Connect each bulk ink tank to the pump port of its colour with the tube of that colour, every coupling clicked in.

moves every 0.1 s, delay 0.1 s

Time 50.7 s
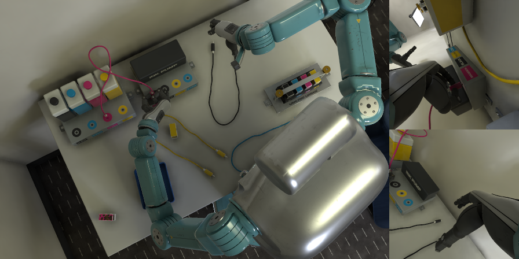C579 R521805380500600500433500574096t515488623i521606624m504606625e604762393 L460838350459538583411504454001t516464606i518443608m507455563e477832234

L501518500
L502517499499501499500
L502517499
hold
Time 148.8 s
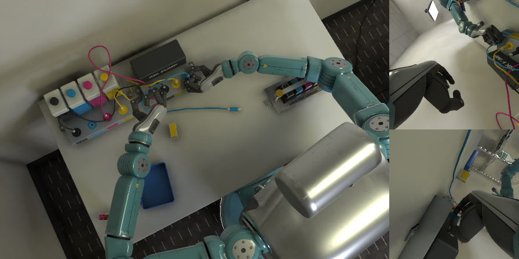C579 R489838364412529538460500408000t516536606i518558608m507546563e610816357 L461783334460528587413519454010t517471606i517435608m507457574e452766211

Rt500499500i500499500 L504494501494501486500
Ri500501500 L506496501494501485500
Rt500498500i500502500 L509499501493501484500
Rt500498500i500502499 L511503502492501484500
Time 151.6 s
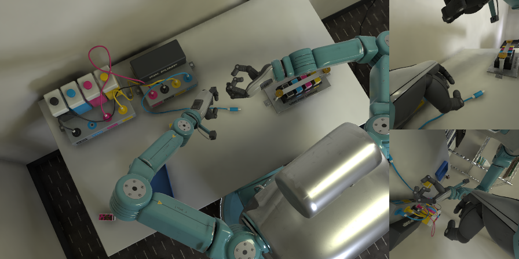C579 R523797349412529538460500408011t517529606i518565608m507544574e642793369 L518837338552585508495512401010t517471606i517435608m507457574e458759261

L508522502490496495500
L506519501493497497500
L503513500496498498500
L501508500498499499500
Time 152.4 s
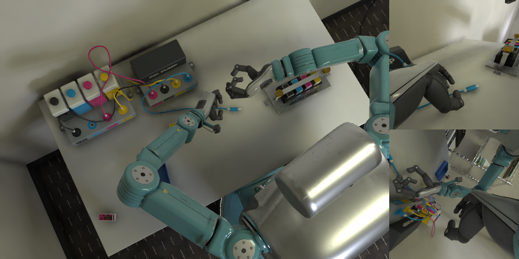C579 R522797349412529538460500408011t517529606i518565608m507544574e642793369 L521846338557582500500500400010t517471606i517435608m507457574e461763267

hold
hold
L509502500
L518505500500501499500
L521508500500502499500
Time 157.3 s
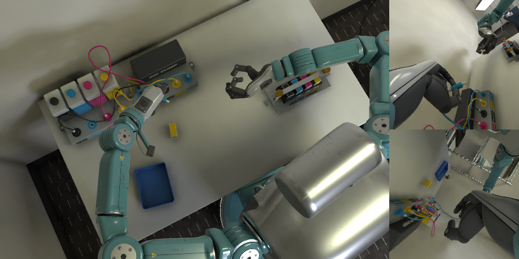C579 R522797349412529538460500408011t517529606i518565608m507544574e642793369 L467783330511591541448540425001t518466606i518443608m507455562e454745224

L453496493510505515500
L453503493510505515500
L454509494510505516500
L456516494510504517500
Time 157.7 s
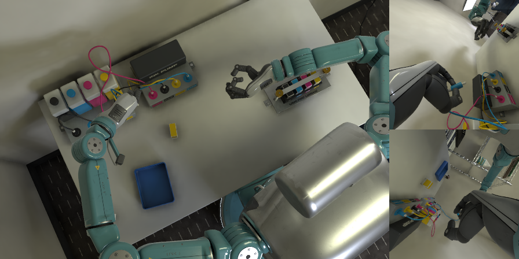C579 R522797349412529538460500408011t517529606i518565608m507544574e642793369 L446783328495584554434538435001t518466606i518443608m507455562e453752221

L457521494509504517500
L459526494508504517500
L460531494508503517500
L463537495508503517500
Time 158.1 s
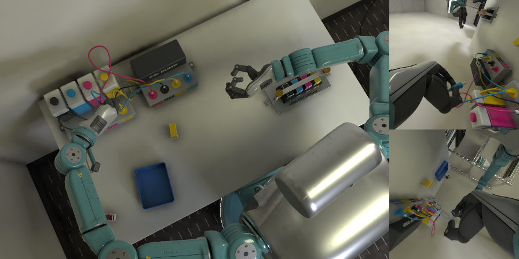C579 R522797349412529538460500408011t517529606i518565608m507544574e642793369 L428794326479573565422528444001t518466606i518443608m507455562e451760222

L465541495508503517500
L470544496507503517500
L474547496506503517500
L480547497506502515500
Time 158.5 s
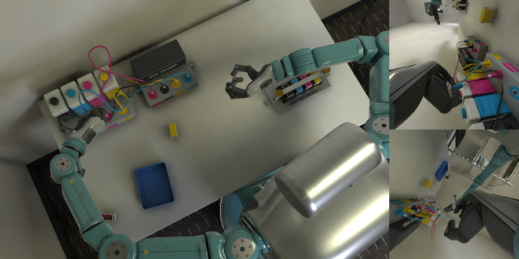C579 R522797349412529538460500408011t517529606i518565608m507544574e642793369 L414812325467559574414514450001t518466606i518443608m507455562e450771225

L485546498505502513500
L491539499503501509500
L495530499e501512509
L498519500
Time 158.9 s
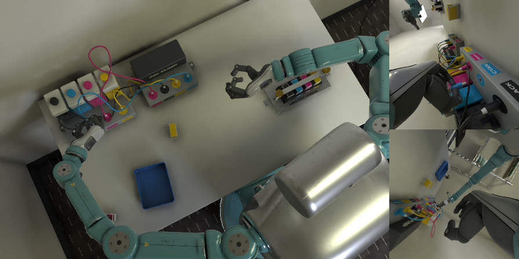C579 R522797349412529538460500408011t517529606i518565608m507544574e642793369 L409828324461550577412505453001t518466606i518443608m507455562e451780229

L499511500
L500506500
L500503500
hold
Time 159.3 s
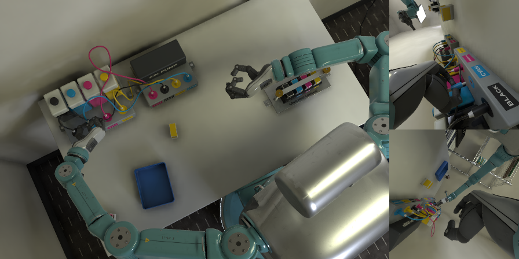C579 R522797349412529538460500408011t517529606i518565608m507544574e642793369 L409832324461550577412505452001t518466606i518443608m507455562e451781230

hold
hold
L500500500502500504500
L500501500504500508500
L501504500503500507500
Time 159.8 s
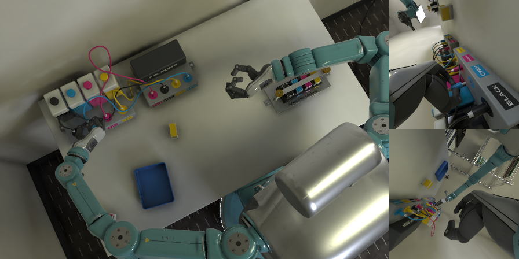C579 R522797349412529538460500408011t517529606i518565608m507544574e642793369 L409832324459547578412502452001t518466606i518443608m507455562e451782228

L500507500501500504500
L500507500
L500506500
L500504499
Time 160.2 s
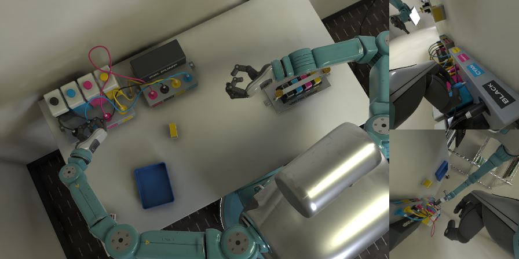C579 R522797349412529538460500408011t517529606i518565608m507544574e642793369 L409834324457544579412499453001t518466606i518443608m507455562e452784228

L500503499t502480488i504519487
L500502499
L500503499
L500504499
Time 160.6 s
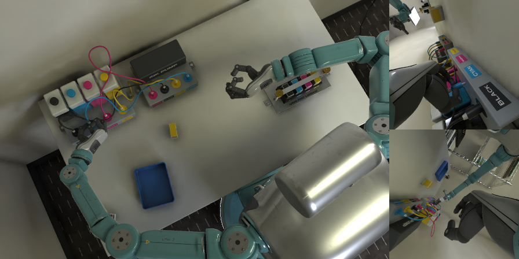C579 R523797349412529538460500408011t517529606i518565608m507544574e642793369 L409835324457543579412499453001t517465606i519443608m507455562e452784228

L500506500
hold
hold
hold
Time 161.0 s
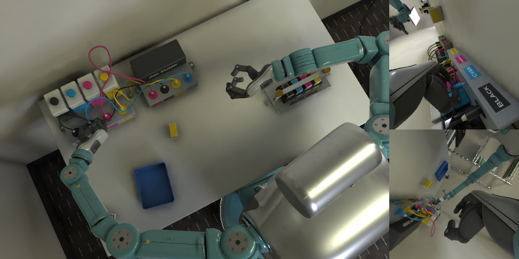C579 R523797349412529538460500408011t517529606i518565608m507544574e642793369 L409836324457543579412499453001t517465606i519443608m507455562e452785229

hold
hold
L499507500501500497500t505475483i506524481
L499510499503500495500t505474482i506525480
R499500500 L499512499503500495500
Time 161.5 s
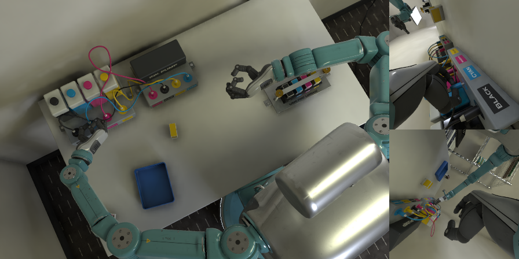C579 R523797349412529538460500408011t517529606i518565608m507544574e642793369 L409836324458543580412503452001t516465606i518443608m507455562e452786230

L500514500501500496500
L501516500500500497500
L501518499500500498500
hold
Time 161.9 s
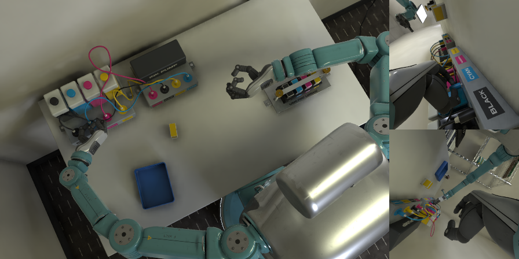C579 R523796349412528538460500408011t517529606i518565608m507544574e642793369 L409837324460542581413509452000t514464606i518443608m507455562e453789232

L500516499499500499500
hold
hold
L500507500
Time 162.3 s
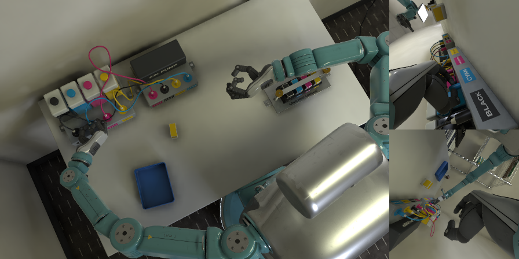C579 R523796349412528538460500408011t517529606i518565608m507544574e642793369 L409838324460542581413510452000t514464606i518443608m507455562e453789232

L500503500
L500499500
L500497500
hold
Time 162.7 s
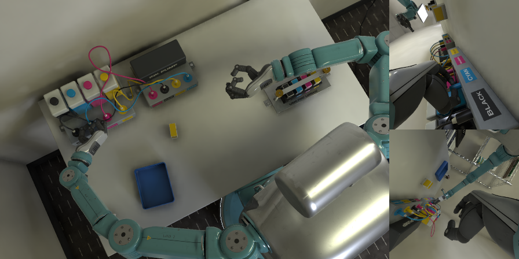C579 R522797349412529538460500408011t517529606i518565608m507544574e642793369 L409838324460543581413509452001t515465606i518443608m507455562e453788231

L500498500t506476483i506524482
Lt506473481i506526480
hold
Lt506474481
Lt505480488i504519486m500501503
Lt503493496i501504495m500502507
Lt502505500i499493499m499500508
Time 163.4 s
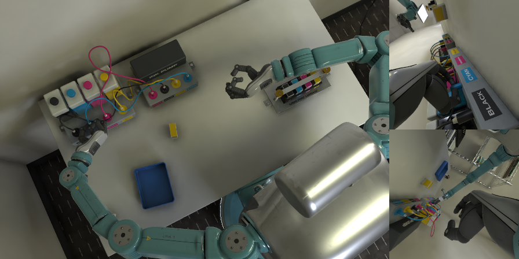C579 R522796349412529538460500408011t517529606i518565608m507544574e642793369 L409838324460543581413509452001t516465607i519443609m507456564e453788231

L500499500t502507500i499491499m499500509
Lt501508501i498491500
Lt500504500i499495500
Lt500501500i500499500
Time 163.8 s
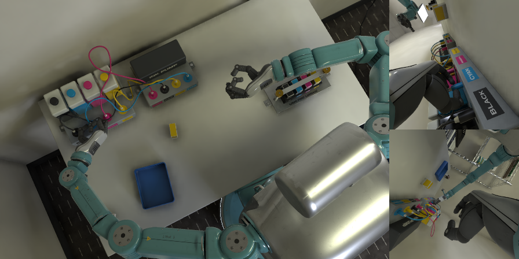C579 R522796349412529538460500408011t517529606i518565608m507544574e642793369 L409837324460543581413509452012t518472607i517434608m506456574e453788231

L501501499t500499500i500501500
L502500496
L504498491i500501500
L507493485
